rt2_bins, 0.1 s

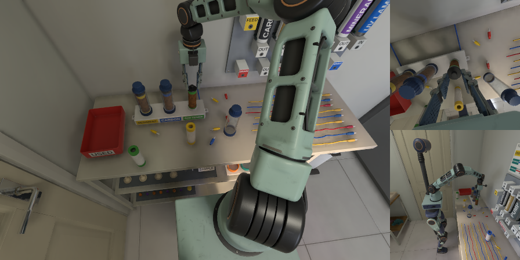R 577 59 198, -1 0 -100, -1 -100 0, 36. Base. Head -8 57. Camera -10 126 742, 54 -7 -84, -13 -99 0

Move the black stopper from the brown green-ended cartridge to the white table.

0 128 128 128 128 128 128 188 128 128 128 128 128
